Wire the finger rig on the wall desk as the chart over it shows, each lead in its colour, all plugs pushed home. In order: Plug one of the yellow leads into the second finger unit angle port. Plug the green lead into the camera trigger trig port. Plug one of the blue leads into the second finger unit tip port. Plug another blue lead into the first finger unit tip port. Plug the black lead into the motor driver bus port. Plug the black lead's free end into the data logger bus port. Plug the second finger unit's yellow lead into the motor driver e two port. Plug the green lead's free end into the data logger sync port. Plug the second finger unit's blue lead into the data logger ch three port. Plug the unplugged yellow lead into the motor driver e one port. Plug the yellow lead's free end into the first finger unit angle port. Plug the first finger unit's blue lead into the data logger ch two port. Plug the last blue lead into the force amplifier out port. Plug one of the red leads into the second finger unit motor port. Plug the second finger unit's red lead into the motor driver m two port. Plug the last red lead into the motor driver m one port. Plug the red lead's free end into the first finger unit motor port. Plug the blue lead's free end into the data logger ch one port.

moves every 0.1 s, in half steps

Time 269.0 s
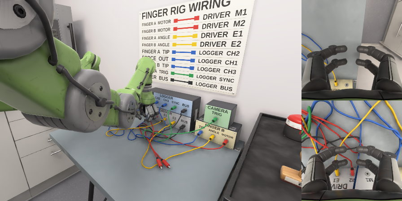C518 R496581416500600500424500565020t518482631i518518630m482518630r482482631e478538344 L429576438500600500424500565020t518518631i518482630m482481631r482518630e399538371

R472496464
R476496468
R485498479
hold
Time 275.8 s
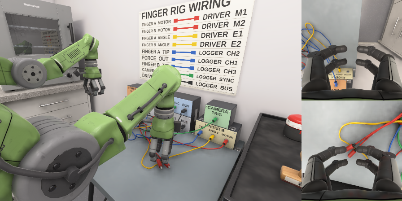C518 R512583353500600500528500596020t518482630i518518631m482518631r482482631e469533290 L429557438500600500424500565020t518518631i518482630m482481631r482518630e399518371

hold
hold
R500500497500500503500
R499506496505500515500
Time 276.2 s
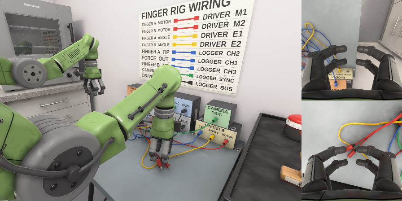C518 R512583353499600500528501596020t518482630i518518631m482518631r482482631e469533290 L429557438500600500424500565020t518518631i518482630m482481631r482518630e399518371

R499514496509502529500
R499518496513502536500
R502518496511500538500
R502516496511500538500
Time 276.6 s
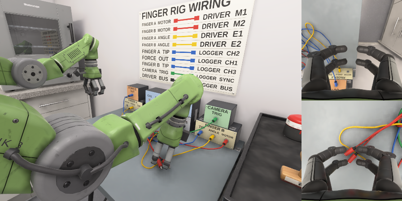C518 R512586353477597506528500596020t518482630i518518631m482518631r482482631e474534292 L429557438500600500424500565020t518518631i518482630m482481631r482518630e399518371

R502514499511500535500
R502510499509500523500
R502508499
R507504502501496502500
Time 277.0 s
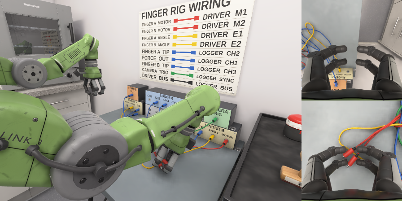C518 R512589353460591512528500596020t518482630i518518631m482518631r482482631e479534294 L429557438500600500424500565020t518518631i518482630m482481631r482518630e399518371

R512500508500492500500
R519500513500488500500
R521500516500484500500
R521498519500480500500
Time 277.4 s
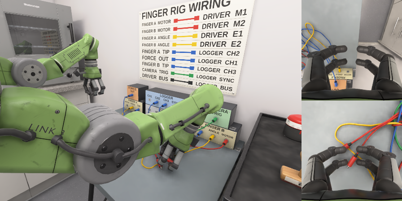C518 R516589356459591508518500598020t518482630i518518631m482518631r482482631e483532299 L429557438500600500424500565020t518518631i518482630m482481631r482518630e399518371

R518498518500480500500
R513498512502486499500
R506498508500492497500
R503498503
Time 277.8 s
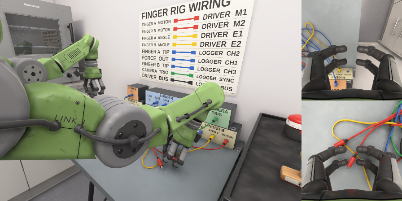C518 R518589358459591504509500600020t518482630i518518631m482518631r482482631e487529303 L429557438500600500424500565020t518518631i518482630m482481631r482518630e399518371

hold
hold
hold
hold
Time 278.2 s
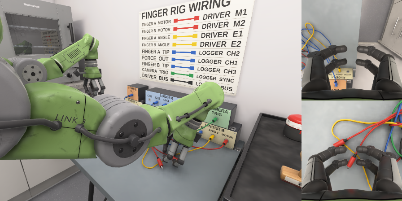C518 R518589358459591504509500600020t518482630i518518631m482518631r482482631e488529304 L429557438500600500424500565020t518518631i518482630m482481631r482518630e399518371

hold
R497484497499500490500 L513502481502512499500
R498468494499500480500e488502495 L532506460502528499500e502498475
R500458482497502471500 L553510436500546500500
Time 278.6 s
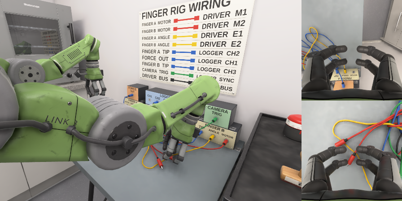C518 R519586358465594503509500600020t518482630i518518631m482518631r482482631e485529302 L432557435500600500430500571020t518518631i518482630m482481631r482518630e399518369

R504458465496504464500 L569514420500558500500
R510458444496504459500 L577516411500564500500
R518458429495506457500 L579516411500566500500
R524464417494504468500 L582516412499566498500
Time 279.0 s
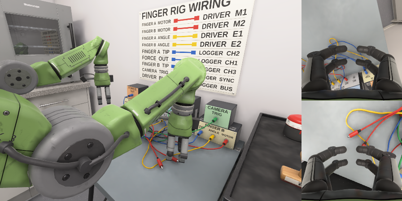C518 R522576346495600502513499599020t518482630i518518631m482518631r482482631e474531292 L449561416500600501472499596020t518518631i518482630m482481631r482518630e400519360

R524472411496502483500 L582518412499566498500
R527480409 L585518412499566498500
R526484410 L586518413499568498500
R520486422 L588518412499566498500
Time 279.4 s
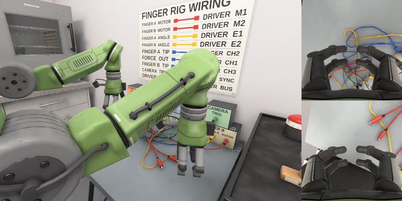C518 R528572328500600501514499599020t518482630i518518631m482518631r482482631e468529284 L467565398499600501519500598020t518518631i518482630m482481631r482518630e404521356

R515490440 L587518410499566498500
R507494465 L589516411499566498500
Re499500498 L589516411499566498500e548492488
R500500497 L592516411500566497500
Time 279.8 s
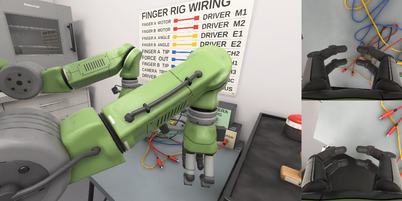C518 R529571322500600501514499599020t518482630i518518631m482518631r482482631e466528282 L483568382499600501557500582020t518518631i518482630m482481631r482518630e413520354

L591516409500568497500
L593516408497568497500
R497498500 L589518414497564497500
L572532431500550497500
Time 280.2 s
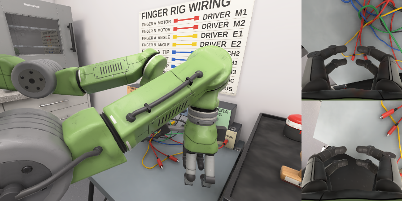C518 R530571322500600500514500599020t518482630i518518631m482518631r482482631e466528283 L504573362499600500591501542020t518518631i518482630m482481631r482518630e427518351

L549546450500534497500
L523554475497518497500
L508552494
L500532503
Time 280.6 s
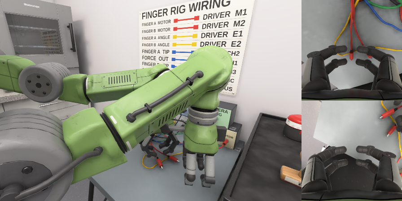C518 R530571322500600500514500599020t518482630i518518631m482518631r482482631e466528283 L509584357499600500595501531020t518518631i518482630m482481631r482518630e433520349

L497510503
hold
hold
L498498501502500499500
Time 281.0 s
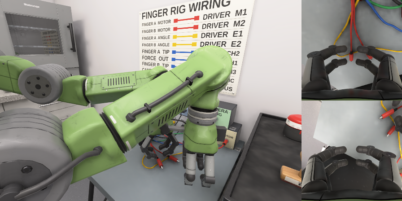C518 R530571322500600500514500599020t518482630i518518631m482518631r482482631e466528283 L509584357500600500595500532020t518518631i518482630m482481631r482518630e432521349

hold
hold
R496498501
hold
hold
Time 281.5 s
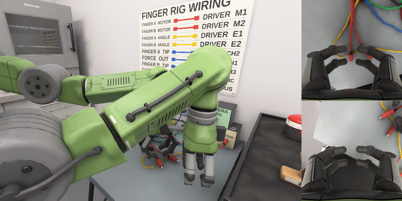C518 R529571322500600500514500599020t518482630i518518631m482518631r482482631e466528283 L509584357500600500595499532020t518518631i518482630m482481631r482518630e432521349

hold
L496508498515498505500
L496518498528498511500
L497528497523498509500
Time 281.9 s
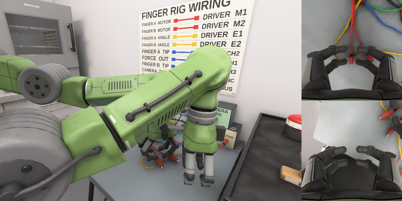C518 R529571322500600500514500599020t518482630i518518631m482518631r482482631e466528283 L509587358496599512595500533020t518518631i518482630m482481631r482518630e434520347

L496530498t500498500i500503500m500503500r500497500
L496520501t500495500i500505500m500505500r500495500
L496506501m500505500
Lt500496500i500505500m500505500r500495500
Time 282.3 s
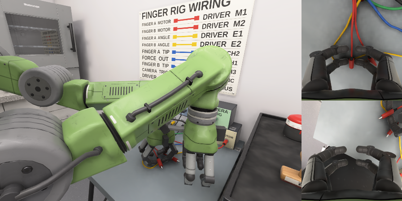C518 R529571322500600500514500599020t518482630i518518631m482518631r482482631e466528283 L509590358495599514594500533011t518514631i518486630m482486631r482514630e435521346

Lt500497500i500505500m500505500r500495500
Lt500497500i500505500m500501500r500500501
Lt500497500i500505500r500501500
Lt500496500i500505500m500500499
